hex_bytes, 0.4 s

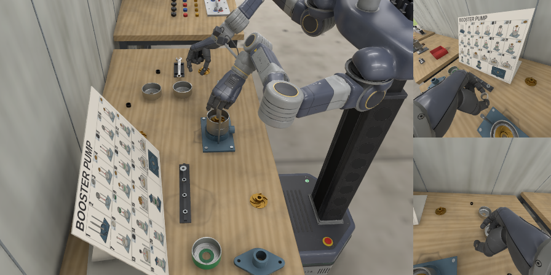R -21 768 1148, -17 92 -35, -90 1 44, 19, tips 15 23 124, 15 71 125, 7 43 74, -10 40 66, -21 39 59. L 34 740 907, -35 92 18, 46 0 89, 8, tips 15 -31 125, 16 -63 126, 7 -44 65, -10 -42 58, -22 -41 53. Base. Camera 959, 2 70 71, 100 -2 0

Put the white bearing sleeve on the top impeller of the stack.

6F0A9E8DE8908046B8CD58008008008008008008008008008008008008008008008E3BA8736800800800FFF80080080080080080080080181080080080080680080C800800800
